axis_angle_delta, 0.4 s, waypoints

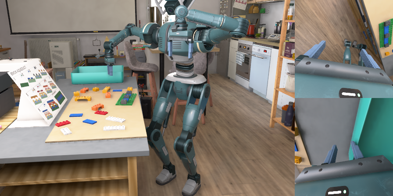R 224 -479 86, 0 -1 -100, -42 -91 0, 44. L 402 272 302, 1 -1 -100, 0 -100 1, 110. Base. Camera 1543 1048 487, -72 -63 -29, -66 75 -2

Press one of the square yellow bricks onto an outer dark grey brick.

right position: 0.0 0.0 0.0; rotation: -0.90 0.17 0.40 0.1; gripper: 4.4
left position: 0.0 0.0 0.0
base: -0.5 -0.7 0.5
